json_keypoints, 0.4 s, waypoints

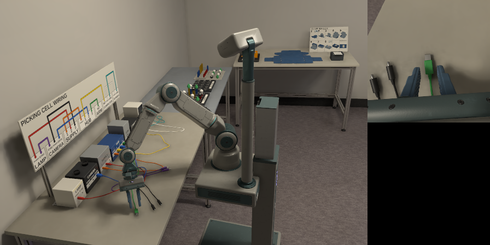R 375 448 38, -24 37 -90, 83 56 1, 29. Base. Camera -282 1405 980, 34 -83 -44, -94 -34 -8
{"arm": {"points": [404.1, 402.9, 145.8, 354.8, 434.1, 38.1, 395.2, 461.3, 38.5]}, "base": [0.0, 0.0, 0.000]}

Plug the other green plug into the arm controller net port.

{"arm": {"points": [401.2, 409.4, 123.5, 351.1, 439.2, 15.8, 390.8, 467.5, 16.2]}}
